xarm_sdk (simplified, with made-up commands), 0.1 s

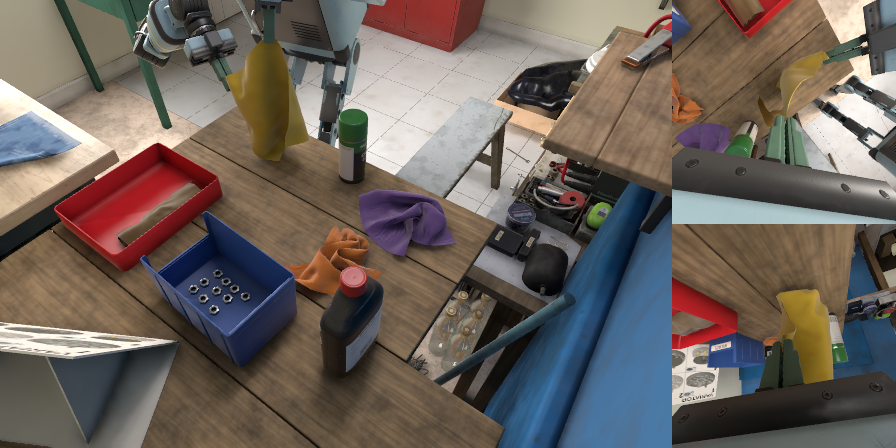R 470 56 163, 40 65 -65, -87 48 -5, 2. L 496 200 322, 2 -13 -99, -90 -43 4, 2. Base. Camera 1253 669 750, -60 -26 -75, -39 92 -1
right.set_servo_cartesian([469.7, 56.5, 163.3, -175.5, 49.3, -115.5])
right.set_gripper_position(15)
left.set_servo_cartesian([495.9, 199.5, 321.8, 177.6, -7.0, -64.0])
left.set_gripper_position(15)
base.move(0.0, 0.0, 0.0)

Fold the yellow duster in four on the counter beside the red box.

right.set_servo_cartesian([459.3, 41.1, 179.4, -176.0, 42.4, -113.4])
right.set_gripper_position(0)
left.set_servo_cartesian([491.9, 204.8, 314.3, 177.7, -9.0, -71.0])
left.set_gripper_position(5)
base.move(0.1, -0.2, 0.0)
